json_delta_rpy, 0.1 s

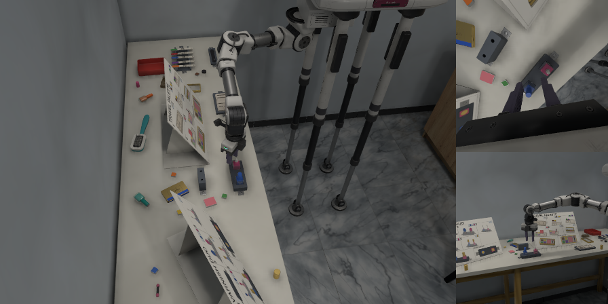R 581 509 122, 4 -3 -100, -57 -82 0, 36. Base. Camera 705 1529 1271, -7 -67 -74, -100 9 1

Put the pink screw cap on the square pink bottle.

{"arm": {"position": {"x": 13.2, "y": -21.0, "z": 10.0}, "rotation": {"roll": -0.6, "pitch": -0.9, "yaw": 1.5}}}
